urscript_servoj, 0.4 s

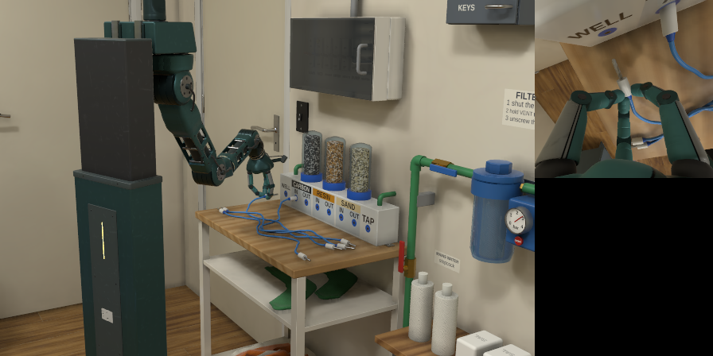R joints -12 29 83 1 -64 170, 623 101 52, 15 -6 -99, -94 -33 -12, 5, tips 0 -8 146, 17 10 153, -5 3 148. Torso joints 636. Base. Camera -1212 -1376 662, 76 61 -23, 62 -78 0
servoj([-0.2037, 0.5046, 1.4400, 0.0212, -1.1217, 2.9732])
rq_move(246)
set_thumb([0.000, -0.008, 0.146])
set_index([0.017, 0.010, 0.153])
set_middle([-0.005, 0.003, 0.148])
set_torso([0.636])
set_base([0.000, 0.000, 0.0000])

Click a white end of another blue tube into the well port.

servoj([-0.1231, 0.4825, 1.4579, 0.1817, -1.0567, 2.9693])
rq_move(183)
set_thumb([0.000, 0.016, 0.128])
set_index([-0.032, -0.018, 0.105])
set_middle([0.029, -0.017, 0.111])
